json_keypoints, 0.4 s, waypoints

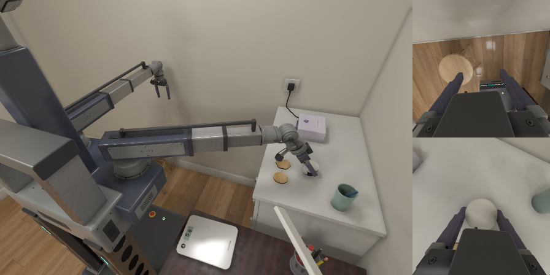R 360 -850 932, 23 -51 -83, -91 -41 0, 63. L 793 169 891, 0 0 -100, 0 -100 0, 80. Camera -354 -713 1625, 69 34 -63, 39 -92 -7
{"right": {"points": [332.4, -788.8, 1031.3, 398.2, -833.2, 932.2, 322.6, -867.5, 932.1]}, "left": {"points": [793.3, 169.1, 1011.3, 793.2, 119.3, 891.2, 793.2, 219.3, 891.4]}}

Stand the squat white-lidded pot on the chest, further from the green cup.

{"right": {"points": [334.1, -791.6, 1028.7, 405.9, -829.2, 927.1, 314.9, -870.5, 927.2]}, "left": {"points": [793.1, 169.4, 1011.4, 793.1, 119.5, 891.4, 793.1, 219.5, 891.4]}}
